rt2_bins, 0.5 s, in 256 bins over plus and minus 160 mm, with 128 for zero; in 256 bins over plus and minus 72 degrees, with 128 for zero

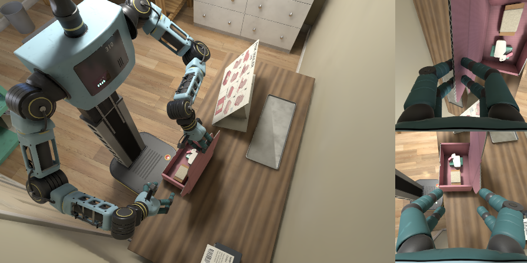R 455 -216 243, 1 64 -77, 100 0 2, 60, tips 18 -38 131, 19 38 131, -19 38 131, -19 -39 131. L 494 25 260, 46 1 -89, -89 -1 -46, 0, tips 19 6 130, 19 -8 131, -19 -8 131, -19 6 130. Base. Camera 668 -311 1113, -24 40 -89, 85 53 0

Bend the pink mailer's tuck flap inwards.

0 128 128 128 128 128 128 117 128 128 128 128 128 128 128 128 128 128 128 128 108 128 110 128 78 128 255 128 128 128 128 128 128 128 128 128 128 128 128 128 128 128
